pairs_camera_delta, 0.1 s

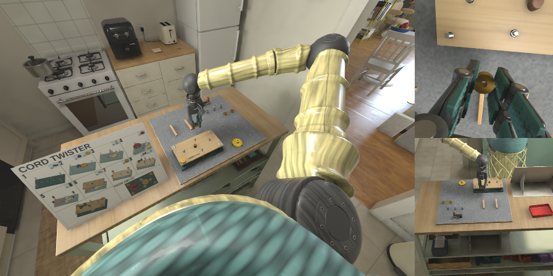R -64 -81 822, 0 65 76, -95 25 -21, 23. Base. Head -36 50. Camera 1594, 0 -65 -76

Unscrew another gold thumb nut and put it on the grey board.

position x=+34 y=-26 z=+33 rotation rx=+0.5 ry=+12.3 rz=+14.5 grip=-23 | base forward=+0 left=+0 turn_left=+0.0
